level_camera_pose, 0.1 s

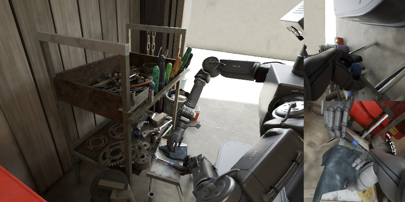R 160 667 693, 1 100 0, -63 1 -78, 40, tips 13 13 104, 18 66 106, 3 66 105, -10 66 102, -23 67 92. L 182 671 551, -51 82 26, -59 -12 -80, 44, tips 13 -11 105, 18 -68 105, 4 -68 105, -10 -68 102, -23 -69 92. Camera 921, 2 48 88, 100 -4 0
R540667423501600500437501422040t500500500i500500500m500500500r500500500l500500500 L546668388449582526441488420044t500500500i500500500m500500500r500500500l500500500

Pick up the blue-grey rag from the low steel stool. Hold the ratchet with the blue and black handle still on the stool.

R540668423501600500437501422040t500499500 Li500500499
